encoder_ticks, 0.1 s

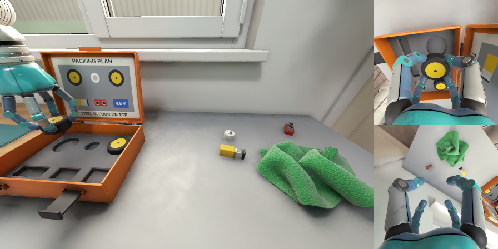R joints 99 52 -57 72 98 -115 -45, 524 -245 388, 0 0 -100, 0 100 0, 59, tips 0 -36 123, 36 0 123, 0 36 123, -36 0 123. L joints 39 88 -47 126 -96 79 95, 347 390 101, 0 -1 -100, 68 73 0, 49, tips 0 31 123, 32 0 122, 0 -32 123, -31 0 123. Torso joints 388. Base. Head 12 33. Camera 164 19 259, 82 18 -54, 21 -98 0
3173,2635,1404,2862,3163,734,1536,59,0,-36,123,36,0,123,0,36,123,-36,0,123,2495,3053,1517,3477,961,2944,3126,49,0,31,123,32,0,122,0,-32,123,-31,0,123,388,0,0,2048,2189,2423

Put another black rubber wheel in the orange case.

3173,2635,1404,2863,3162,734,1536,60,0,-37,123,37,0,124,0,37,124,-37,0,124,2479,3074,1522,3455,974,2927,3155,34,0,8,113,0,0,107,0,1,107,1,0,107,388,0,0,2048,2189,2423
